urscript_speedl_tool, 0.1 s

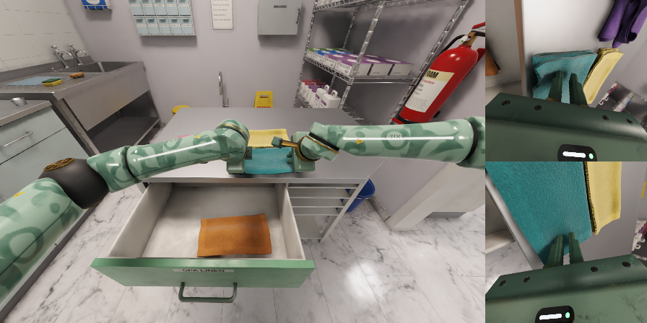R 166 351 435, -6 76 65, 0 -65 76, 11. L -10 351 428, 9 77 63, 0 -64 77, 13. Base. Head 0 40. Camera 1221, 0 64 77, 100 0 0

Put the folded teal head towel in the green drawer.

speedl(in_tool([0.001, -0.008, -0.005, 0.00, 0.00, 0.00]), a=5) # right
rq_move(229) # right
speedl(in_tool([0.000, -0.003, -0.004, 0.00, 0.00, 0.00]), a=5) # left
rq_move(223) # left
set_base([0.000, 0.000, 0.00])
set_head([0.00, 0.00])
